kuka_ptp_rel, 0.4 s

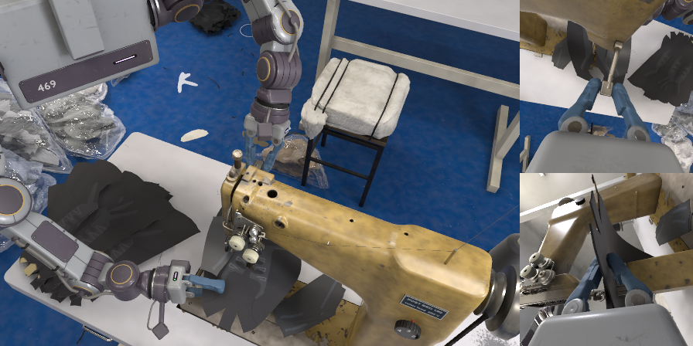R joints 56 11 62 46 -46 -9 -3, 527 19 192, 62 79 0, 0 0 -100, 2. L joints 150 4 -7 112 -25 -25 -53, 419 181 352, 22 -35 -91, -85 -53 0, 16. Torso joints 586. Base. Camera 849 -126 967, -51 37 -77, 56 83 2

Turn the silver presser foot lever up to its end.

R: PTP_REL {A1 -0.03, A2 -0.07, A3 0.09, A4 -0.38, A5 0.04, A6 -0.25, A7 0.13}
R: GRIP(0.0)
L: PTP_REL {A1 0.30, A2 -2.01, A3 1.01, A4 -2.35, A5 1.24, A6 -4.12, A7 2.48}
L: GRIP(10.8)
